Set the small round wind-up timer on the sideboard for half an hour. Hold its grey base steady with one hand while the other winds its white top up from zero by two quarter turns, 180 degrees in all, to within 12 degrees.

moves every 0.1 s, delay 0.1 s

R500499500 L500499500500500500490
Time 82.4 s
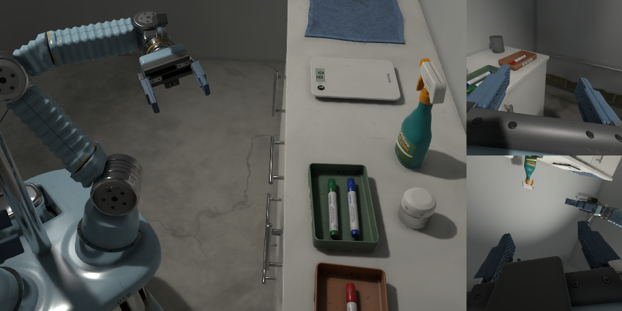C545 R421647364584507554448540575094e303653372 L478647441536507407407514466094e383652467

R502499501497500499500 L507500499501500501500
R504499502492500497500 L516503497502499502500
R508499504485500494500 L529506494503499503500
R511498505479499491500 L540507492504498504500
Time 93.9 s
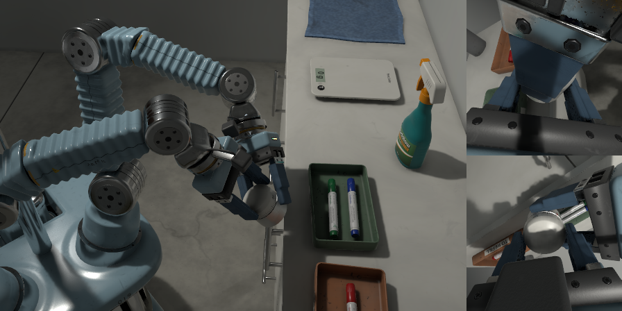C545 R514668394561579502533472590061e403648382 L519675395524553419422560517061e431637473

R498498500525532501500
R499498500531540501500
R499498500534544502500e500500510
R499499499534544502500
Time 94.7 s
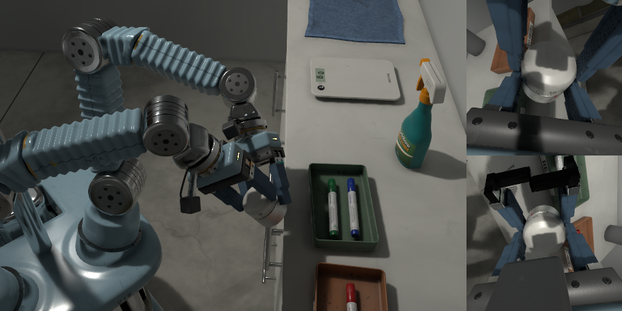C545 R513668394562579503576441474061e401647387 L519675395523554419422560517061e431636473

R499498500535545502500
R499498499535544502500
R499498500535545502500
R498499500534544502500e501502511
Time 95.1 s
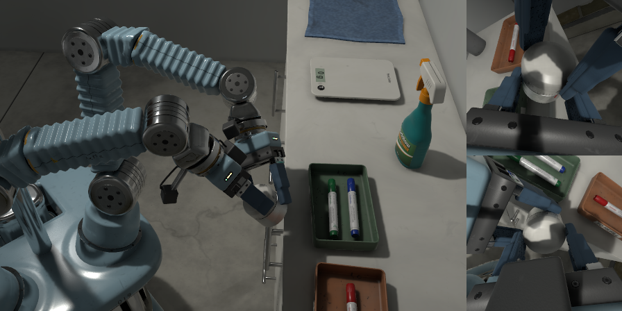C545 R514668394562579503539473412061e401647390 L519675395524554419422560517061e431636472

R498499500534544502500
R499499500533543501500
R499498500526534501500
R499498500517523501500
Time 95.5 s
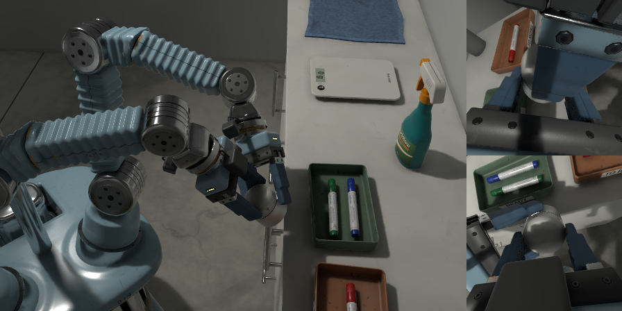C545 R513668394562579503481518404061e401648393 L519675395523553419422560517061e431637473

R499499500509512500500
hold
hold
R499498500
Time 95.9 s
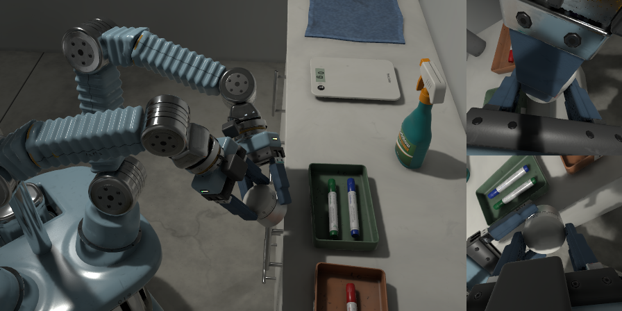C545 R513668394562579503467529410061e401648394 L519675395524553419422560517061e431637473

hold
hold
R499499500500500500512
hold
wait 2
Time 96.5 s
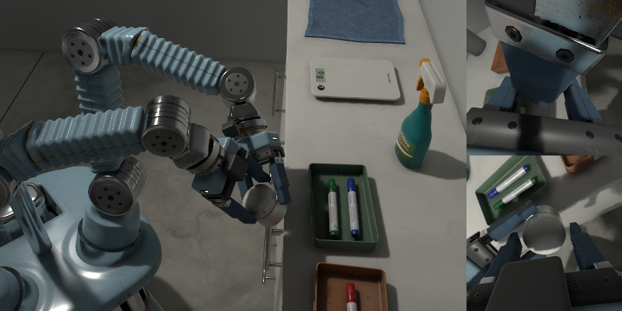C545 R513668394561579503467529410073e402648394 L519675395524553419422560517061e431637473

R496495500
R492490499
R487483499
R482477498
R477474496500500500522 L503498501500498501500
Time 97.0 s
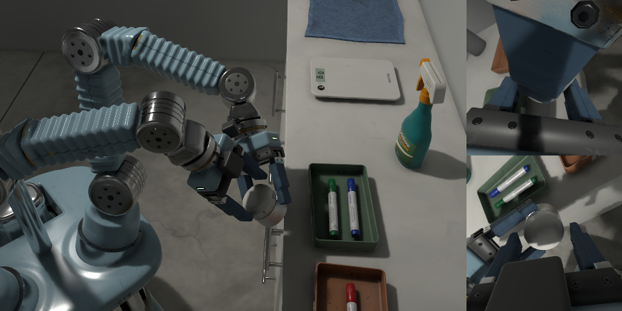C545 R511665394562579503467529410073e400647394 L519675395524553419422560517061e431637473

R475473493 L512498502499496504500
R475475491 L524498504498493507500
R478479490 L535498505497490510500
R482484490 L543497506496487512500
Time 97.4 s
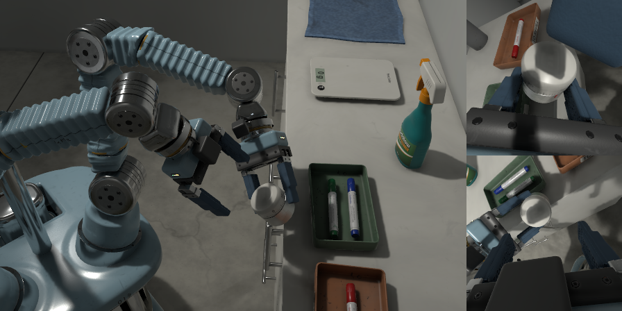C545 R502655392562579503467529410094e393643392 L524675396525554420418556512061e435636471

R487489492 L548498507495486513500
R491493494 L551498508495485513500
L551499508494485513500
L550499508494485513500
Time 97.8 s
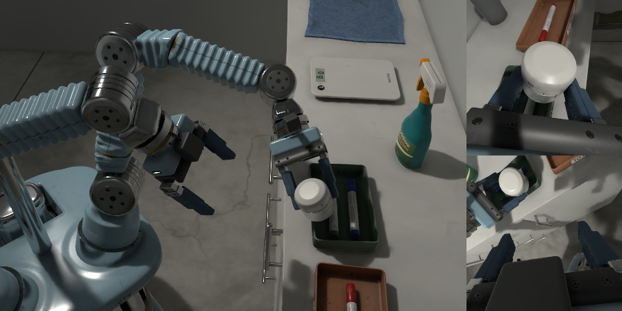C545 R496650388562579503467529410094e389641390 L544675398530555422408539493061e450637469

L552500508494485514500
L552501507494485513500
L551503507493484513500
L550505508493485512500
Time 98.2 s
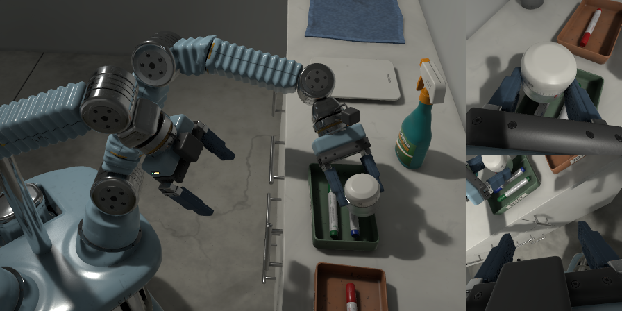C545 R496650388561579503467529410094e389641390 L565676401535555424406519471061e467643467

L549509508494486511500
L543513506495489508500
L534518504497494504500
L521519503
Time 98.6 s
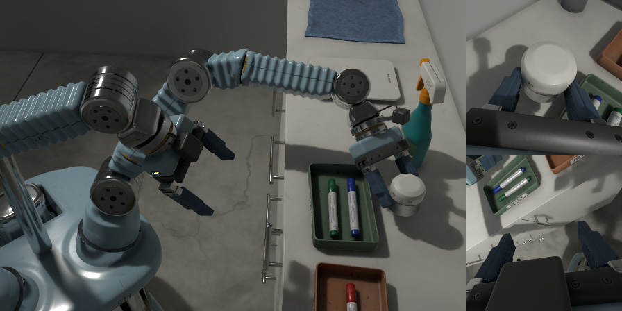C545 R496650388561579503467529410094e389641390 L585681404540555427412501453061e483651464

L510519502
L503514501
L500508500
L499503500
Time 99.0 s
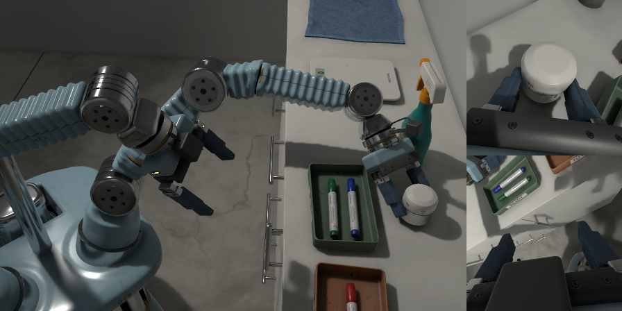C545 R496650388561579503467529410094e389641390 L592689405540555427413500452061e489656464

hold
L498498500
hold
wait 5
L498499499500500500518
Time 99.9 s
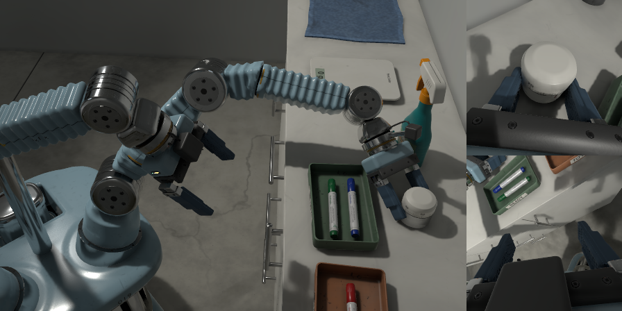C545 R496650388561579503467529410094e389641390 L592691405541554427413500452061e489656464

hold
hold
hold
L499494502
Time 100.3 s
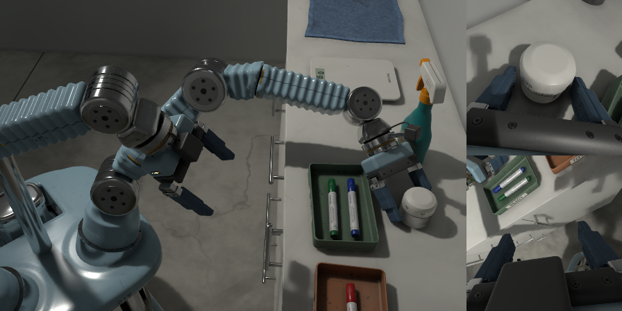C545 R496650388561579503467529410094e389641390 L592691405541555427413500452079e489656464

L497488504
L495480507
L493472511
L490465516
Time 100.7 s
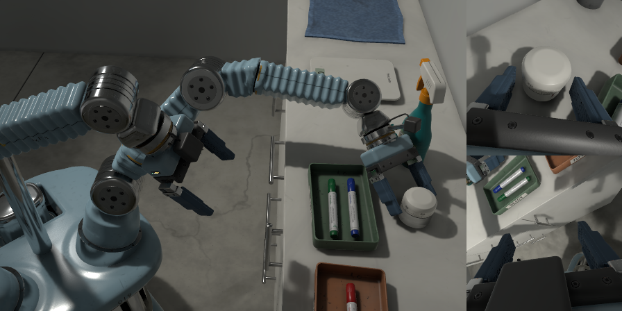C545 R496650388561579503467529410094e389641390 L591686407540555427413500452079e488655464

L488461520
L487461521500500500515
L488465520
L490472517
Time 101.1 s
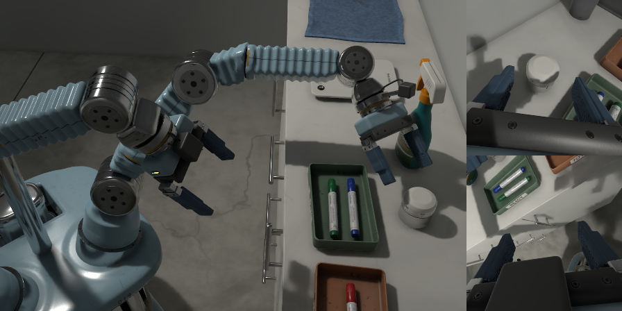C545 R496650388561579503467529410094e389641390 L586670416541555427413500451094e483651466

L492478513
L494485508
hold
hold
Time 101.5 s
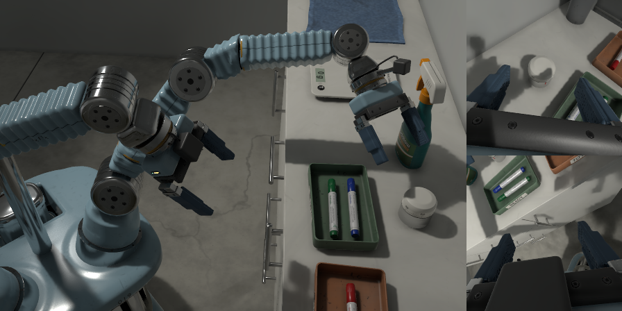C545 R496650388561579503467529410094e389641390 L584664420541555427413500451094e482651467

L499498500
hold
hold
hold
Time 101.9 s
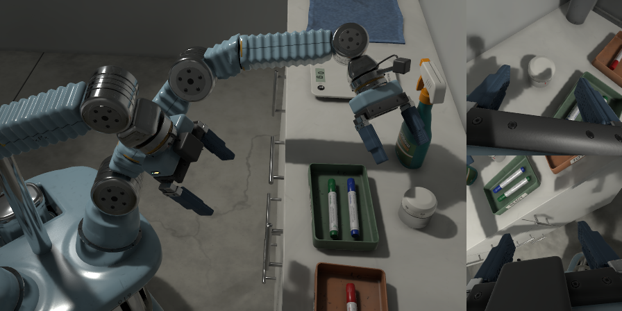C545 R496650388561579503467529410094e389641390 L584664420541555427413500452094e482651467

hold
hold
hold
hold
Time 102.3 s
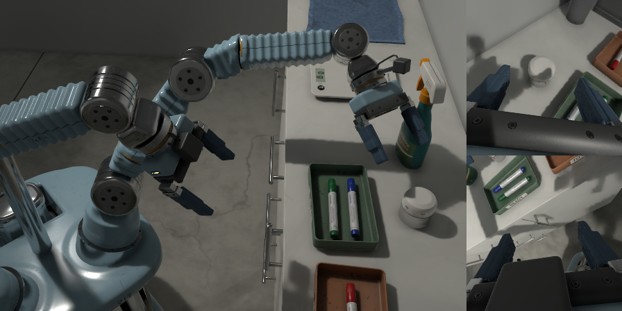C545 R496650388561579503467529410094e389641390 L584664420541555427413500452094e482651467

done
